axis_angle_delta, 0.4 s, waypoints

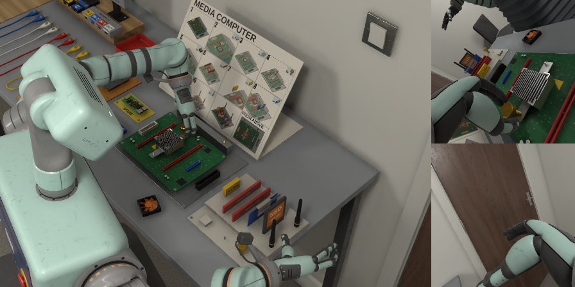R 441 -177 256, 72 60 -34, 67 -74 11, 81, tips 13 -10 103, 18 89 104, 3 90 105. L 458 412 61, 0 1 -100, 6 100 1, 33, tips 14 -17 104, 17 -62 105, 4 -63 105. Base. Camera -85 -733 1306, 34 61 -72, 88 -48 1

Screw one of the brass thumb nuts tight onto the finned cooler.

right position: -0.1 0.1 0.0; rotation: 0.11 -0.94 -0.33 0.1
left position: -0.1 0.1 0.1; rotation: -0.01 -0.02 1.00 29.0; gripper: 2.4; thumb: -0.1 -0.5 0.0; index: 0.1 0.4 0.0; middle: 0.0 0.4 0.0
base: 0.0 0.0 0.0
